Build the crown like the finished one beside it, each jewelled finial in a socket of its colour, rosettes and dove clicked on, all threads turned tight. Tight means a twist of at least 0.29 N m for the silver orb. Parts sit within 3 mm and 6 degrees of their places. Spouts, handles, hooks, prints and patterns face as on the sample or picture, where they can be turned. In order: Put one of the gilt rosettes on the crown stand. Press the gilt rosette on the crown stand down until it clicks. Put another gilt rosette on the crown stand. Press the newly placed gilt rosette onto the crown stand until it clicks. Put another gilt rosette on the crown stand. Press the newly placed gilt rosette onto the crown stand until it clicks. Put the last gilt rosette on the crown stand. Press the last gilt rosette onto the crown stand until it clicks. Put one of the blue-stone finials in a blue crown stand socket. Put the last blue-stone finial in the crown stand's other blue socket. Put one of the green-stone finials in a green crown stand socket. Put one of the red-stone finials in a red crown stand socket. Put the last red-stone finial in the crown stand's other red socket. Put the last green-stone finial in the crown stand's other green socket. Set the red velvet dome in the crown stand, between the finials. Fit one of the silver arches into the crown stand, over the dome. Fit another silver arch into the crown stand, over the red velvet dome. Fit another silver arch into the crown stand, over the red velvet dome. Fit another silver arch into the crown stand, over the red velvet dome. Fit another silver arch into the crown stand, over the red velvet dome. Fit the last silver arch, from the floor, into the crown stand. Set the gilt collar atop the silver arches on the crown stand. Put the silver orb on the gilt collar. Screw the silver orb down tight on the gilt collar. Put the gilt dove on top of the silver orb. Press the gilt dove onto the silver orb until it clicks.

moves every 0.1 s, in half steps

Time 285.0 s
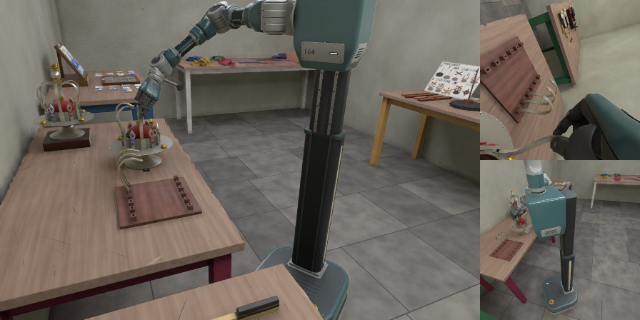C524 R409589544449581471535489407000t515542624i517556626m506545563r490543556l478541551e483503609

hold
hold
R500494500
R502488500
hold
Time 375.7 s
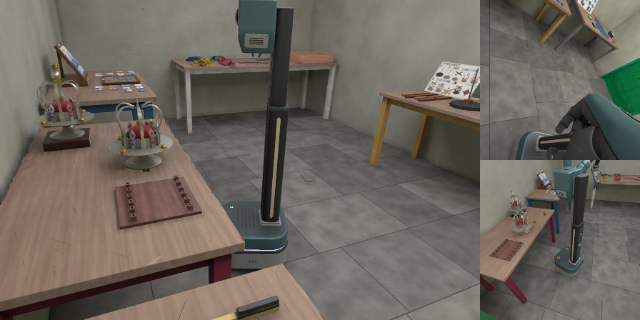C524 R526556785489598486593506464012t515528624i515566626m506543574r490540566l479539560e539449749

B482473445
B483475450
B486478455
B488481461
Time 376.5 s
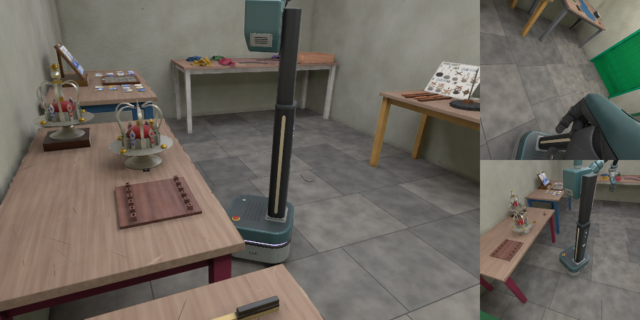C524 R570556798486598489582506443012t515528624i515566626m506543574r490540566l479539560e575449759

B498497494
B501499496
B504498493
B508496486
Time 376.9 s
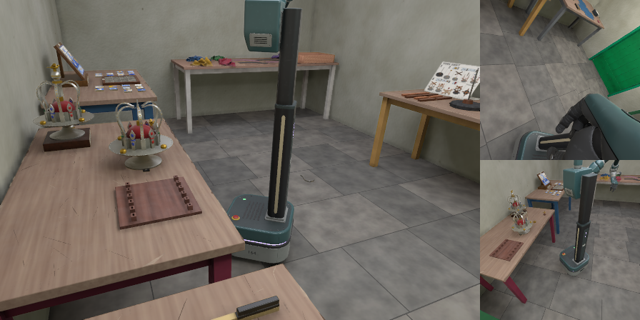C524 R573556798486598490581506441012t515528624i515566626m506543574r490540566l479539560e577449760

B511493479
B514491472
B517489465
B520487459
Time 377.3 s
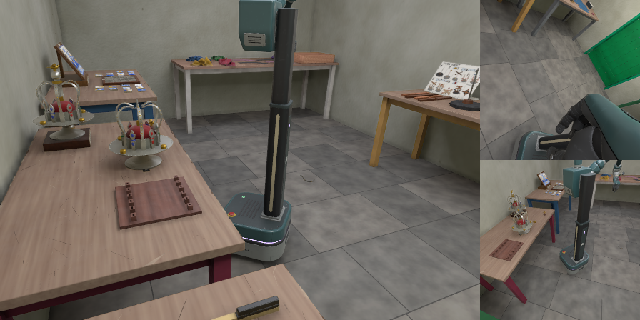C524 R580556800485598491575505434012t515528624i515566626m506543574r490540566l479539560e579450761

B523485454
B526484449
B529482443
B531480438
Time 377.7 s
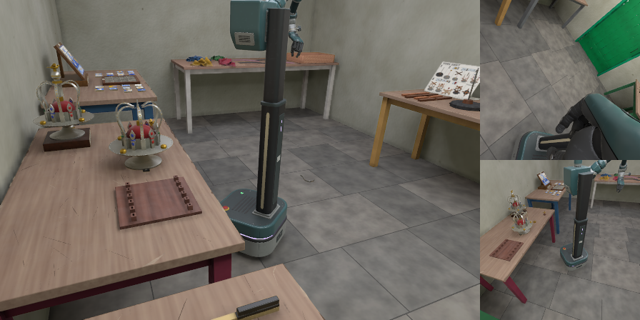C524 R592556801484598494563506423012t515528624i515566626m506543574r490540566l479539560e585450763

B532479434
B534477430
B536476427
B538475423
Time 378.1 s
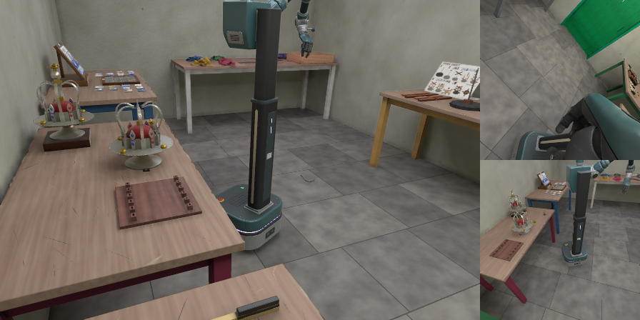C524 R608556801483598497545505411012t515528624i515566626m506543574r490540566l479539560e593450765

B539474421
B540473419
B540473417
B541472416
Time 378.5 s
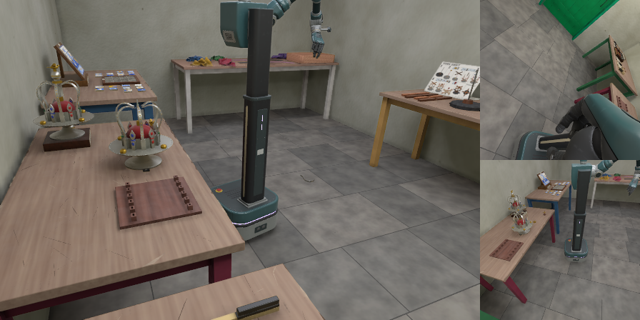C524 R624556796482598501525505403012t515528624i515566626m506543574r490540566l479539560e602450764

B541472416
B541472416
B540473417
B540473418
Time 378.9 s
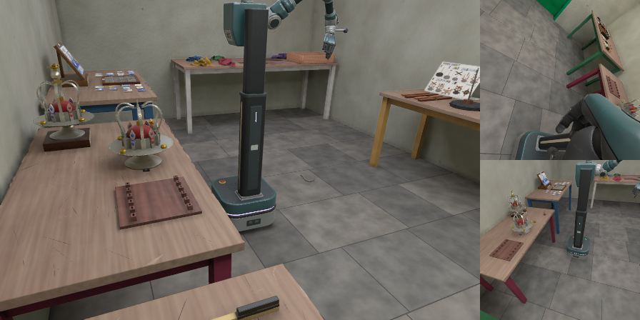C524 R642556785483598506496505400012t515528624i515566626m506543574r490540566l479539560e612450761

B539473420
B538474422
B537476425
B535477428
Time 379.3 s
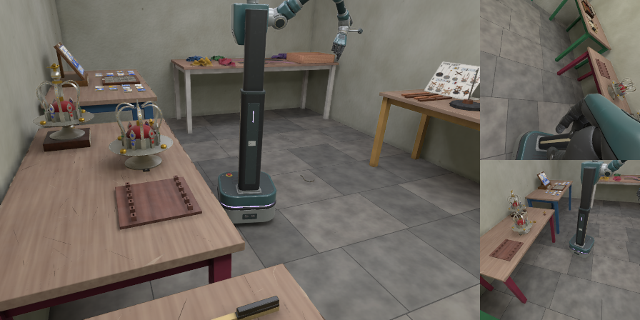C524 R655556773485598510473505404012t515528624i515566626m506543574r490540566l479539560e619450757

B533478432
B531479436
B530481441
B527483446
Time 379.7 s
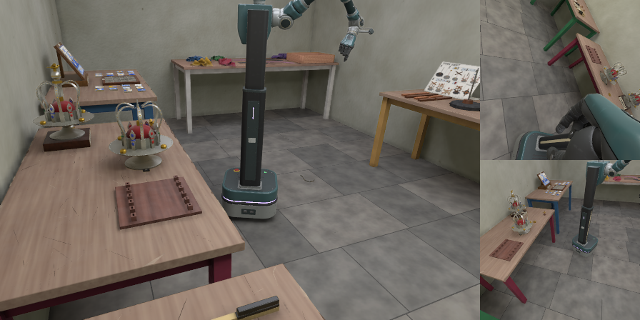C524 R663556761487598512455505411012t515528624i515566626m506543574r490540566l479539560e625449751

B524485452
B521487457
B519489463
B516491469
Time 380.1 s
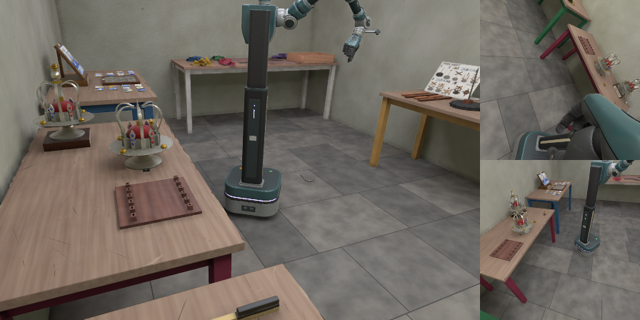C524 R666556753489598514445505416012t515528624i515566626m506543574r490540566l479539560e628449747

B512493476
B508495483
B505497490
B503499496
